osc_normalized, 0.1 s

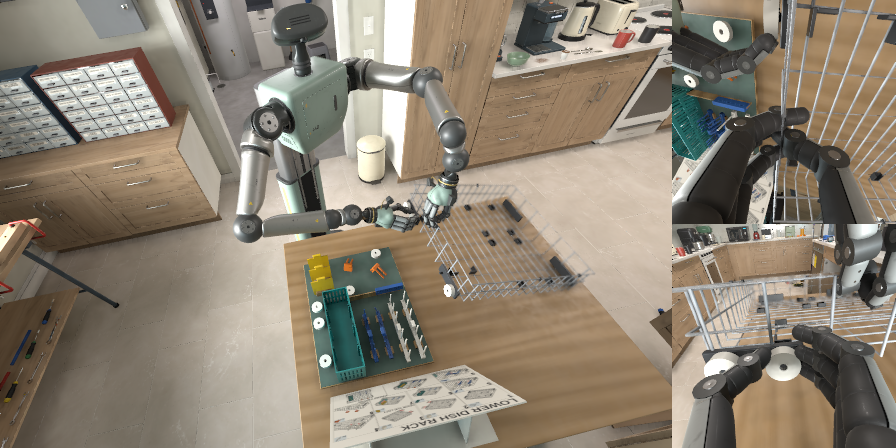R 559 -21 161, 63 73 -26, 76 -65 1, 23, tips 0 -22 145, 23 17 146, 0 19 146, -23 22 147. L 656 -42 208, 2 -31 -95, 59 77 -24, 0, tips 0 -4 140, 23 13 136, 0 -12 148, -23 3 143. Base. Camera 914 -732 1014, -49 45 -75, 75 66 -10

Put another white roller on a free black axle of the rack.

[0.000, 0.000, 0.000, 0.000, 0.000, 0.000, 0.88, 0.000, -0.011, 0.006, 0.000, 0.000, 0.000, 0.000, 0.000, 0.000, 0.000, 0.009, 0.006, 0.000, 0.000, 0.000, 0.000, 0.000, 0.000, 1.00, 0.000, 0.000, 0.000, 0.000, 0.000, 0.000, 0.000, 0.000, 0.000, 0.000, 0.000, 0.000, 0.000, 0.000, 0.000]
